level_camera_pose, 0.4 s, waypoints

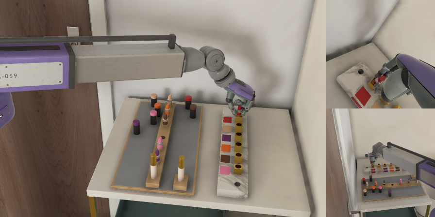R 247 734 1098, 0 100 0, 100 0 9, 11, tips 14 35 121, 25 61 122, 7 60 122, -8 29 65, -18 31 57. Base. Camera 1619, 0 55 83, 100 0 0
R562683524500600500600500509011t500500500i500500500m500500500r500500500l500500500 B500500500

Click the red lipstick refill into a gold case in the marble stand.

R560671525500600500600500510028t501492500i500510500m500509500r500501509l500500510
